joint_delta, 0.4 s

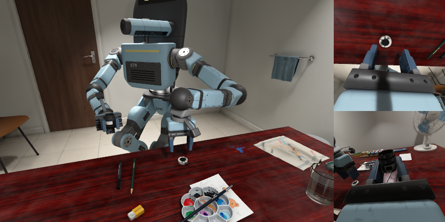R joints 62 -14 -73 48 80 15 154, 737 299 902, 60 77 21, 79 -61 0, 33. L joints 50 57 -43 88 -113 98 59, 628 514 819, 5 2 -100, 62 -78 2, 56. Torso joints 157. Camera 1134 741 1163, -82 -45 -35, -48 88 -1

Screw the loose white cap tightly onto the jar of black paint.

R500500500500500500500493 L490499500480511505520500
